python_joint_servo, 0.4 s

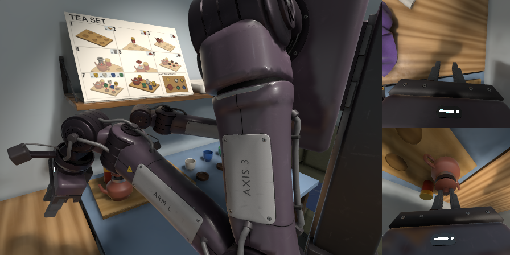R joints 19 -7 -37 83 -7 -77 17, 535 91 134, 38 20 -91, -48 88 -1, 16. L joints -21 11 3 131 31 -82 -136, 414 347 190, 45 24 -86, 87 -34 36, 30. Torso joints 805. Base. Camera -45 486 502, 55 -78 -31, -81 -59 5
right.servo_j([0.325, -0.114, -0.652, 1.454, -0.114, -1.344, 0.289])
right.gripper.move(0.016)
left.servo_j([-0.373, 0.190, 0.056, 2.288, 0.549, -1.429, -2.370])
left.gripper.move(0.030)
torso.move(0.805)
base.move(0.000, 0.000, 0.000)

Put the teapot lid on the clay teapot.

right.servo_j([0.324, -0.111, -0.654, 1.437, -0.113, -1.326, 0.289])
right.gripper.move(0.010)
